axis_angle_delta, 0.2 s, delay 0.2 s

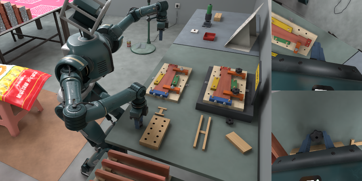R 387 -233 801, 1 0 -100, 6 100 0, 38. L 350 379 991, 0 0 -100, -17 99 0, 0. Base. Camera 643 -985 1605, -27 75 -60, 95 31 -3

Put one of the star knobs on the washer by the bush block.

right position: 1.9 5.7 3.7; rotation: 0.01 0.00 1.00 8.8; gripper: 0.0
left position: 0.0 0.0 0.0; gripper: 0.0
base: 0.0 0.0 0.0
